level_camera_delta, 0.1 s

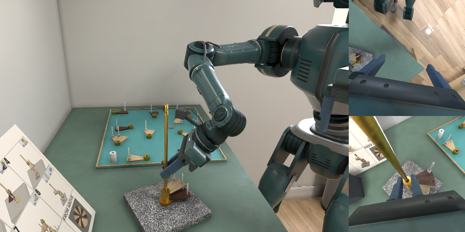R -12 380 577, -68 73 11, 15 -1 99, 21. L 352 212 453, 0 100 0, 63 0 -78, 110. Base. Camera 504, 1 37 93, 100 -2 0

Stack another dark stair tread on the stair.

R498513500500500500479 L500500500 B500500500
